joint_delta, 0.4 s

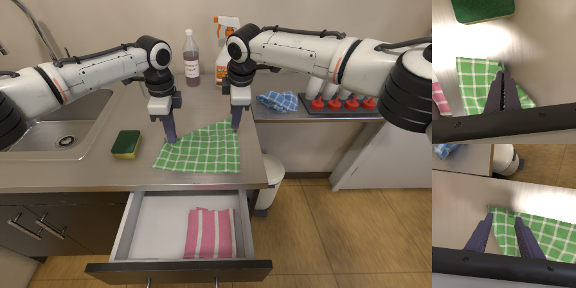R joints 95 6 -104 51 92 -72 -44, 657 -60 969, 27 0 -96, -96 0 -27, 45. L joints 87 17 -91 58 88 -87 -50, 595 137 939, 1 0 -100, 100 0 1, 3. Torso joints 400. Base. Head 0 46. Camera 151 0 1370, 70 0 -72, 0 -100 0

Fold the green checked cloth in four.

R490483522471539435472499 L500500500499500500500501 B500500500 E500500
